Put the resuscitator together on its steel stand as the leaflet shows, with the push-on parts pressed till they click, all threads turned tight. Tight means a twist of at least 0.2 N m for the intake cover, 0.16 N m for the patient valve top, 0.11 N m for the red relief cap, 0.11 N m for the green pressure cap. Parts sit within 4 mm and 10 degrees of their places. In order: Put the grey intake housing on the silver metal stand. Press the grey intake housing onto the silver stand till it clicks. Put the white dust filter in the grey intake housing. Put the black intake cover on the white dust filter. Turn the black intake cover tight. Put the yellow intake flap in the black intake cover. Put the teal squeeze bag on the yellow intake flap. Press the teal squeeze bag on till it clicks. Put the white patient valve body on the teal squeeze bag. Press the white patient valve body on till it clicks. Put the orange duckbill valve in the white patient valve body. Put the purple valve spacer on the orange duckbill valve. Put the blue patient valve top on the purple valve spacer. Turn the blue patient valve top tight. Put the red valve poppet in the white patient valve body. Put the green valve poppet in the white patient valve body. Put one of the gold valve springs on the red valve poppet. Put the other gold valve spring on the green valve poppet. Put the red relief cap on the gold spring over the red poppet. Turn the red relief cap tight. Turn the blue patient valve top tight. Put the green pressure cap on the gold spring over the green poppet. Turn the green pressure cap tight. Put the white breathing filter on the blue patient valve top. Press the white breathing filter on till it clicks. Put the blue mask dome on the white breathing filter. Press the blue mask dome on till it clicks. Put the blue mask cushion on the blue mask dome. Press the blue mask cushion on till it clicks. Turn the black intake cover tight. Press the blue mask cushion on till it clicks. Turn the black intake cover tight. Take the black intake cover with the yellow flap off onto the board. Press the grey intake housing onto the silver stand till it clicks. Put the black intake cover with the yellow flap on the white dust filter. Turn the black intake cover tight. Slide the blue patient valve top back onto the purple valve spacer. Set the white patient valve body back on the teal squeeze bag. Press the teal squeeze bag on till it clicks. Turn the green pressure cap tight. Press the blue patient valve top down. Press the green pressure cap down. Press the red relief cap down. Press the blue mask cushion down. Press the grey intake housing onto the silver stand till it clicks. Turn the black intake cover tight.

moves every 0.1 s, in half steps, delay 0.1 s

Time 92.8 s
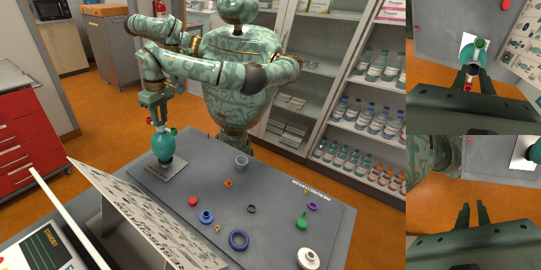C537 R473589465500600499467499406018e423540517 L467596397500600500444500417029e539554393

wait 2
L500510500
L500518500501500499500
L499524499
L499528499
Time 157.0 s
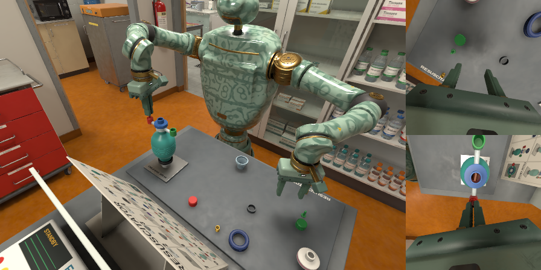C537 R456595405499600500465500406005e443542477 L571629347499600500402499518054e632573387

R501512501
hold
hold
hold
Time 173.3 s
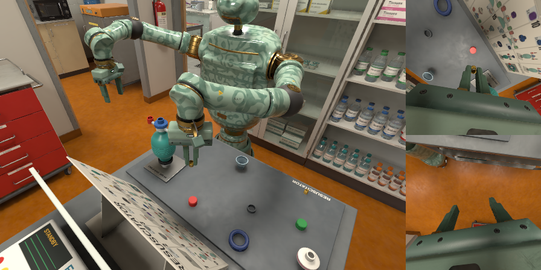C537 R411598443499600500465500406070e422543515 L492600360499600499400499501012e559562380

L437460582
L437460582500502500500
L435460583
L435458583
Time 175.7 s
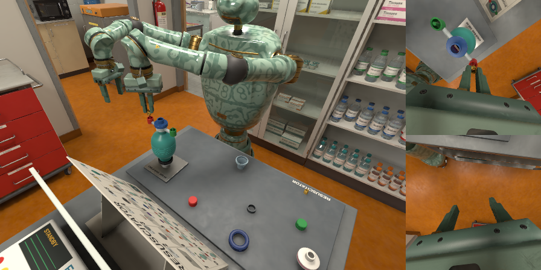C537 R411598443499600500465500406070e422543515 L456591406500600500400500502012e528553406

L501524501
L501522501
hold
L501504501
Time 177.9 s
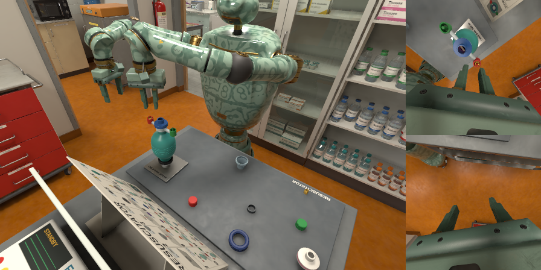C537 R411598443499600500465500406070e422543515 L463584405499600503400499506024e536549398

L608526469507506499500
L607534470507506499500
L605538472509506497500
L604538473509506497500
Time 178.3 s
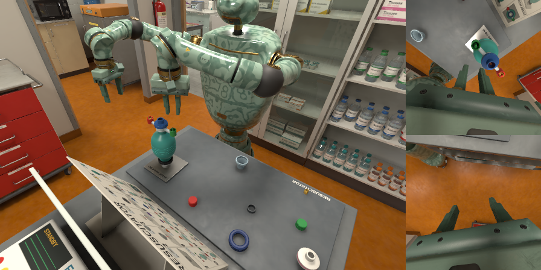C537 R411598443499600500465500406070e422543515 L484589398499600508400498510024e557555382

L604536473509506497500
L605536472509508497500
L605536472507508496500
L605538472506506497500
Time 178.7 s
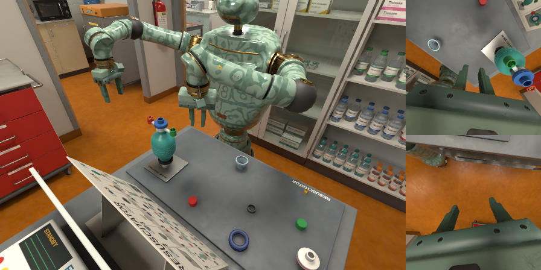C537 R411598443499600500465500406070e422543515 L505597392500599513401498515024e577562375

L605538472507506499500
L605536472509506497500
L605536472507506496500
L605536472507508496500
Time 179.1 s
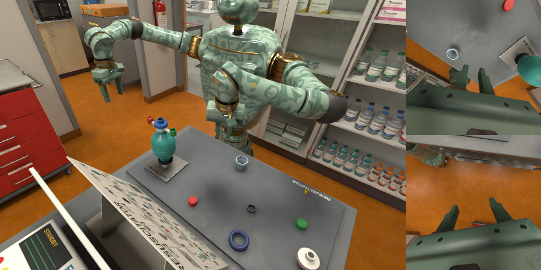C537 R411598443499600500465500406070e422543515 L527604386502598518402498518024e599568375

L605536472507508496500
L604536473506506497500
L605536472506506497500
L605536472507506496500
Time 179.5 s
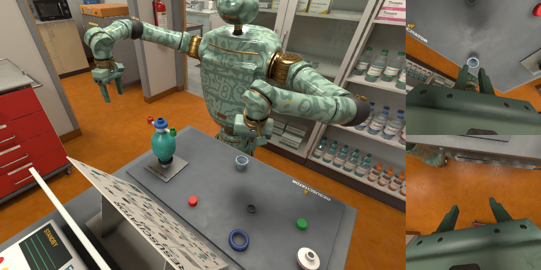C537 R411598443499600500465500406070e422543515 L548612380504597522403499523024e619571380

L604536473507506496500
L604534473506506497500
L605534472506506497500
L605534472506506497500
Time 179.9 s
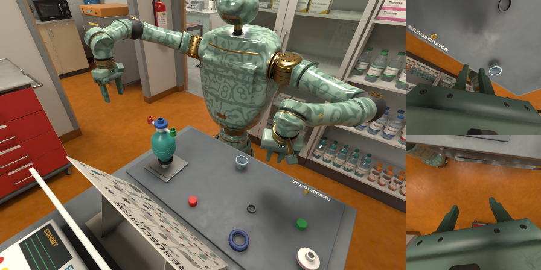C537 R411598443499600500465500406070e422543515 L570620373507596527404499527024e634571389

L603534472506506497500
L598538473506508497500
L590546476506508497500
L571556482506506497500
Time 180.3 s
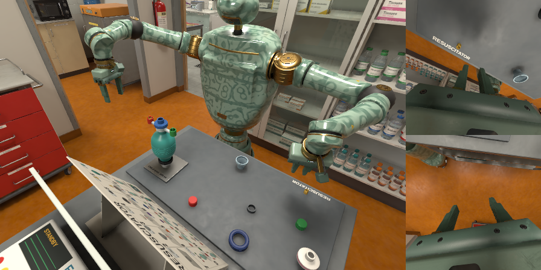C537 R411598443499600500465500406070e422543515 L590628367509595531405499532024e643569395

L544560488506504497500
L520554495503504497500
L506542500
L501526501
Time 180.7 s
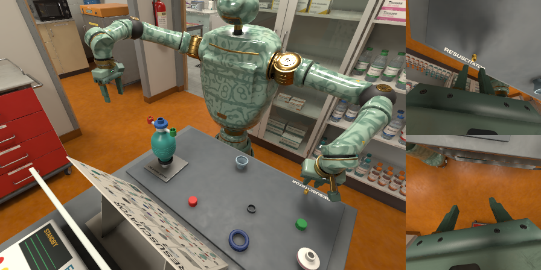C537 R411598443499600500465500406070e422543515 L598639365512593534406499535024e642571395

hold
L500502500
hold
hold
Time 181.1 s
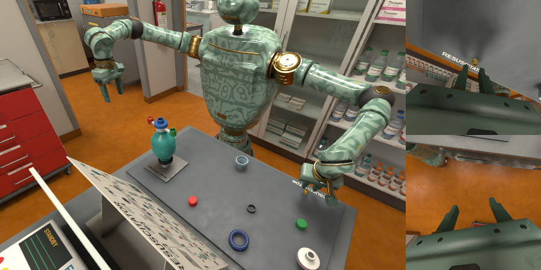C537 R411598443499600500465500406070e422543515 L598642365512593534406499535024e642571395

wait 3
L499512501
L497524503
L499526501501500501500
L500520500
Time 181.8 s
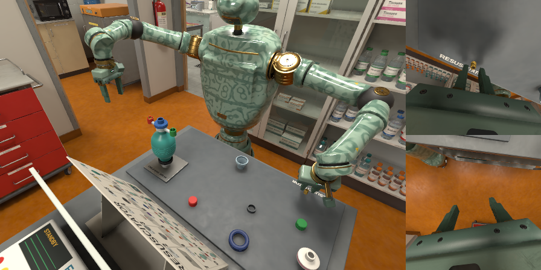C537 R411598443499600500465500406070e422543515 L598646365512593534406499535024e641572394

L501512501
hold
hold
hold
L500498500500500500485
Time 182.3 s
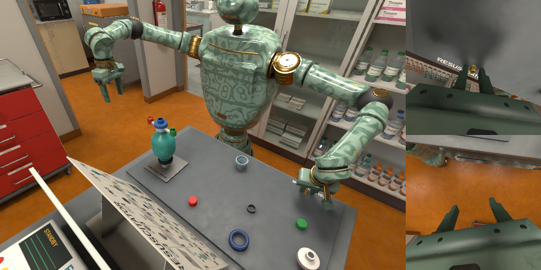C537 R411598443499600500465500406070e422543515 L598647365511593534406499535024e641572394

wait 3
L501500501
hold
L497492503
L489480503500498500500
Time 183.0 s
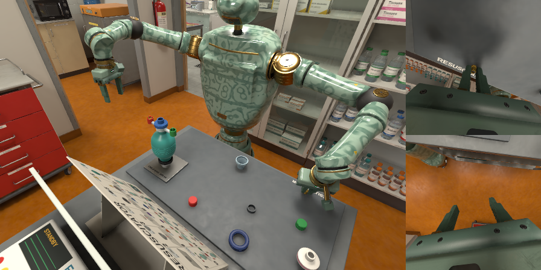C537 R411598443499600500465500406070e422543515 L598647365511593534406499535013e641572394

L472468505500494500500
L446464510500490500500
L423462515500486500500
L408458519500482500500
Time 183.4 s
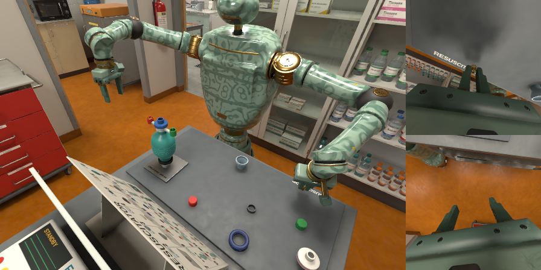C537 R411598443499600500465500406070e422543515 L590641367510593534405499530013e638573392

L403454520500480500500
L400452520500482500500
L402454518500482500500e449500466
L402454518501480501500
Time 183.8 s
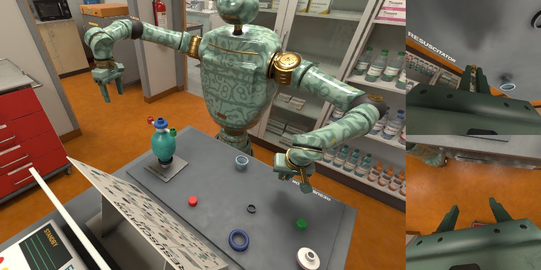C537 R411598443499600500465500406070e422543515 L570631371506593535401499517013e629575386

L402452518501480501500
L402452518500482500500
L402452518499482501500
L402452518499480501500
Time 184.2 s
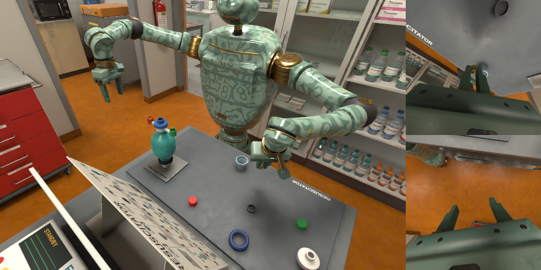C537 R411598443499600500465500406070e422543515 L549621375501593536400500504013e615574379

L403454520501480501500
L400452520501482501500
L402452518501482501500
L402452518499480501500
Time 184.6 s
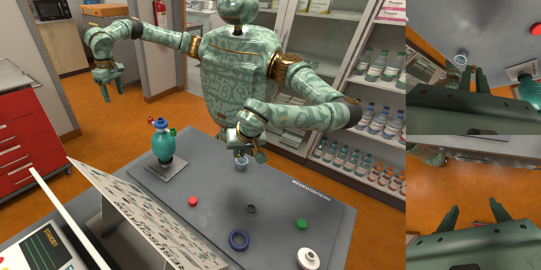C537 R411598443499600500465500406070e422543515 L529612379496593536400500490013e599570375

L402452518499480501500
L402452518500480500500
L403454520500482500500
L402452518499482501500
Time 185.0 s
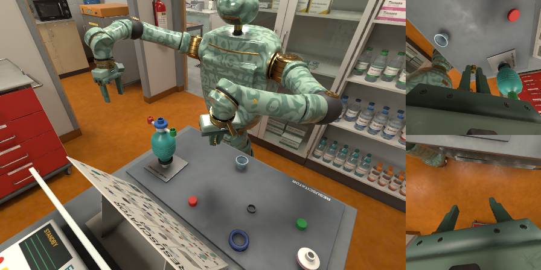C537 R411598443499600500465500406070e422543515 L509602383492593535403500476013e581564375

L405452519500482503500
L409454517500482503500
L418460515499484501500
L432466512499486501500
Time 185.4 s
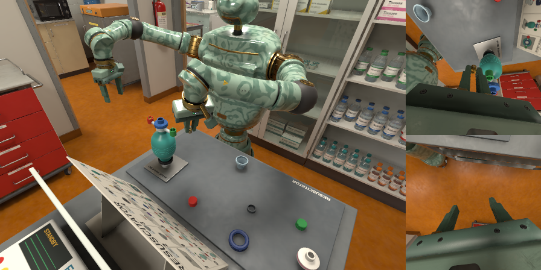C537 R411598443499600500465500406070e422543515 L489592387487593534407500464013e564558379

L449480510500490500500
L469496505501494501500
L486506502
L496504501
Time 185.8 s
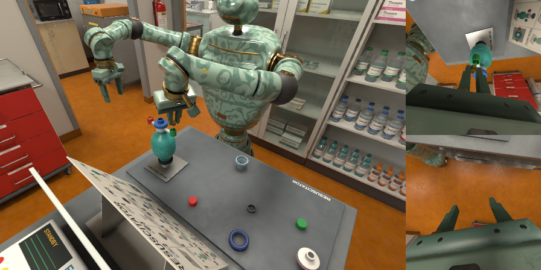C537 R411598443499600500465500406070e422543515 L479589388485593533409500458013e557556382

hold
hold
hold
hold
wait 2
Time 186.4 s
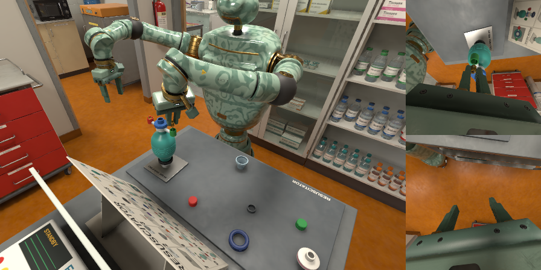C537 R411598443499600500465500406070e422543515 L479590388485593533409500458013e557556382

L500504500497500500500
L500512500
L501518501
L501518501
L501520501
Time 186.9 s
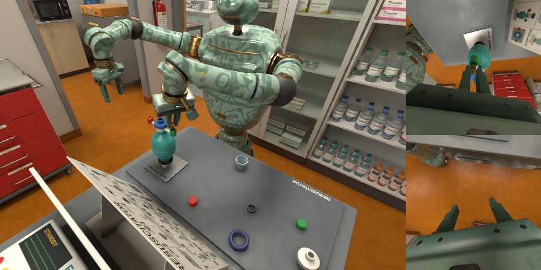C537 R411598443499600500465500406070e422543515 L479592388485593532409499458013e557558381

L501518501
L501512501
hold
hold
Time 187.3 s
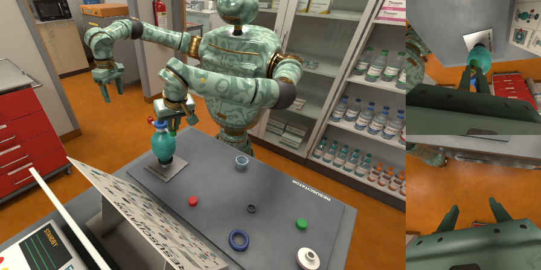C537 R411598443499600500465500406070e422543515 L479596388485593532409499458013e558560381

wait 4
L500500500500500500529
hold
hold
L501498501
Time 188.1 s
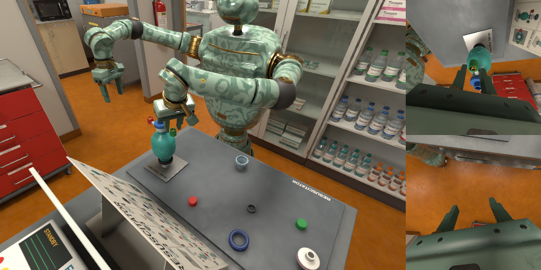C537 R411598443499600500465500406070e422543515 L479596388485593532409499458042e558560381

hold
hold
L501490499
L503476497497500500500
L509484486493498498500
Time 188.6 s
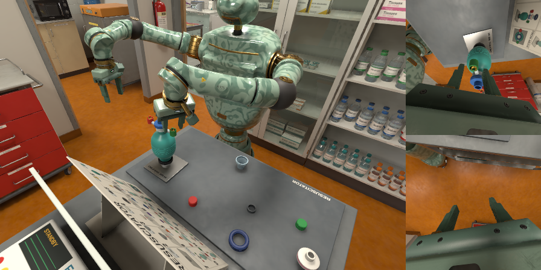C537 R411598443499600500465500406070e422543515 L479594388485594532409499458042e558559381

L521514464490496495500
L530548444487496493500
L533570433486496491500
L534576432485496492500
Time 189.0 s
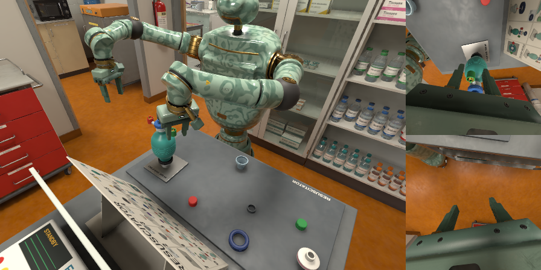C537 R411598443499600500465500406070e422543515 L484602378488597523410499456042e561562380

L537578432485496492500
L537580432483496491500e520530495
L537582432483494491500
L533580439483496491500
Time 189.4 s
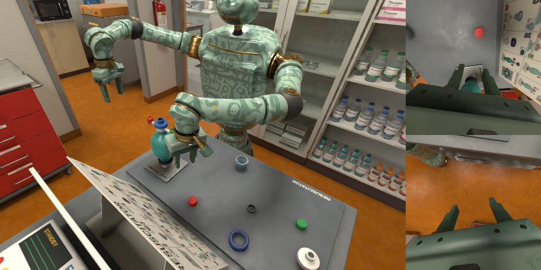C537 R411598443499600500465500406070e422543515 L491618363493599512412499453042e564569378

L530584447483496491500
L522580460485496492500
L513570476489496494500
L505554490492498497500
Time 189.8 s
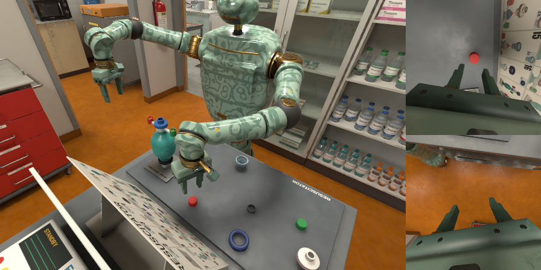C537 R411598443499600500465500406070e422543515 L496635354498600502413500451042e564577379

L501540499494498497500
L501524501
L500510500
hold
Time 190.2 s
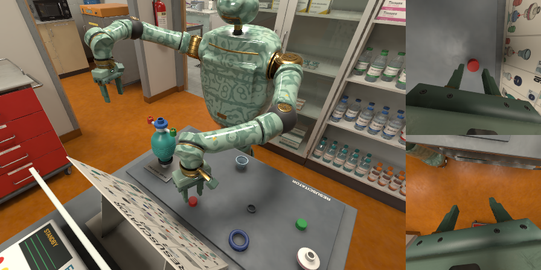C537 R411598443499600500465500406070e422543515 L496641354500600500413500450042e563580380

hold
hold
L501498501
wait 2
L501512501
L501524501
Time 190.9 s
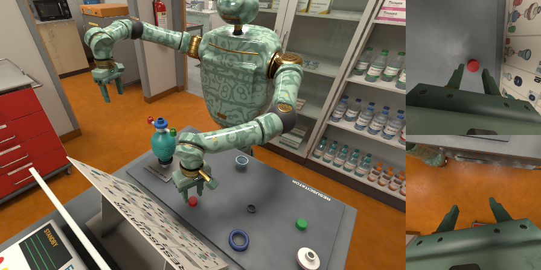C537 R411598443499600500465500406070e422543515 L496642354500600500413500450042e564580380

L501528501
L501522501499500501500
L501512501
hold
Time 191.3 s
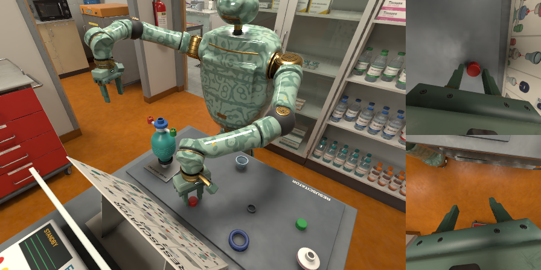C537 R411598443499600500465500406070e422543515 L496647354499600500413499450042e564583380

hold
hold
L501498501500500500497
hold
hold
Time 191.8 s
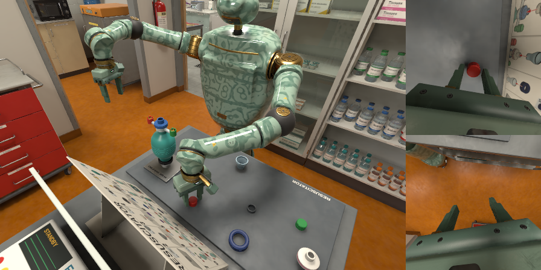C537 R411598443499600500465500406070e422543515 L496647354499600500413499450039e564583380

L500500500500500500497
hold
L501498501500500500497
hold
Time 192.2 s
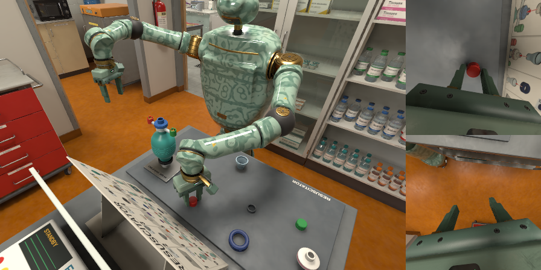C537 R411598443499600500465500406070e422543515 L496647354499600500413499450033e564583380

L501498499500500500497
L500500500
L500500500500500500497
hold
hold
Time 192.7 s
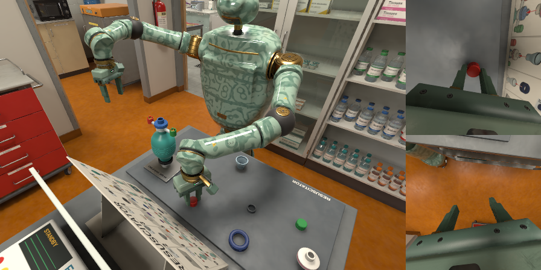C537 R411598443499600500465500406070e422543515 L496647354499600500413499450030e563583380

L501500501500500500496
L501500501500500500509
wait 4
L501482501
L501462501
L499434501501498501500
L497414503503496503500
L499396501506496503500
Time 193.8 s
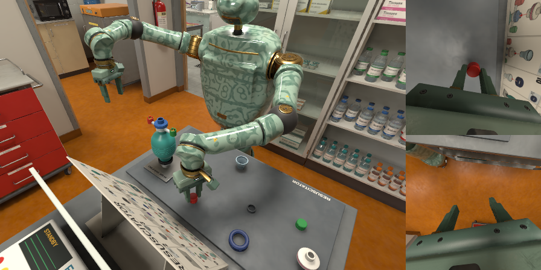C537 R411598443499600500465500406070e422543515 L496637354499600500414499449030e565577379

L500388503506496503500e504436493
L498384504506496503500
L494386508506496503500
L484394524506496503500
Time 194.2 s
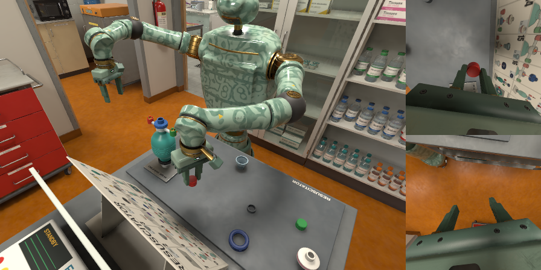C537 R411598443499600500465500406070e422543515 L496614354496600504415499447030e565564378

L469402540506496503500
L454420560504496502500
L443438576506496503500
L437454585506496503500
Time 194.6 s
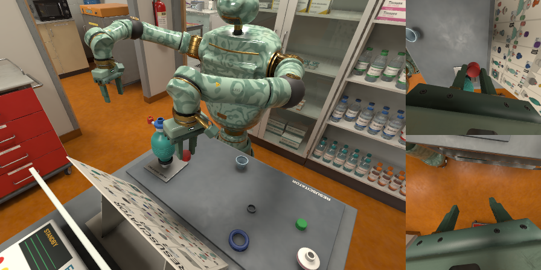C537 R411598443499600500465500406070e422543515 L488596364494600507417499444030e559554381

L435460586506496503500
L433462586504494504500
L434462587504494504500
L432460589504496504500
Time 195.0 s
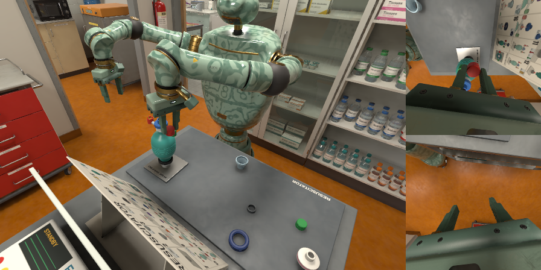C537 R411598443499600500465500406070e422543515 L475587382492599510419499441030e548548388

L434464587506496503500
L435468586507496504500
L440480579504496504500
L456510558504496504500
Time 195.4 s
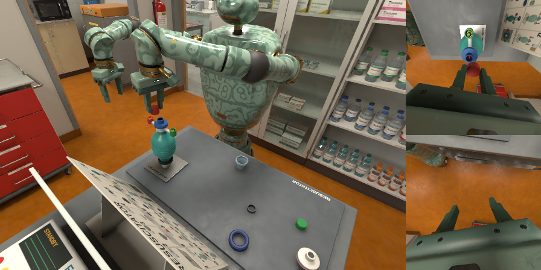C537 R411598443499600500465500406070e422543515 L461580400490598514421500439030e536545400

L472538537e487516510
L490546515
L498534504
L503518500
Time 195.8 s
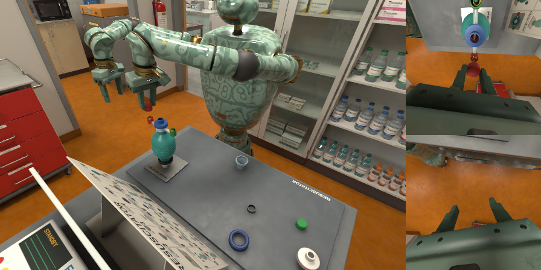C537 R411598443499600500465500406070e422543515 L456587407488598515422500437030e534548400

hold
hold
hold
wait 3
L504510496500500503500
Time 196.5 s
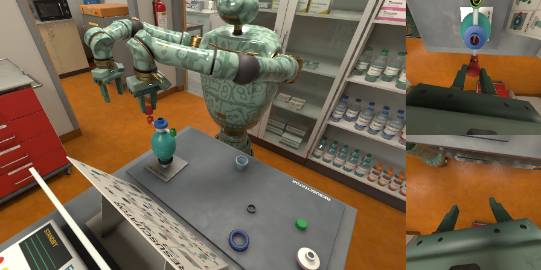C537 R411598443499600500465500406070e422543515 L456589407488598515422500438030e534549400

L507520490
L506520492
L503512497
L501506501
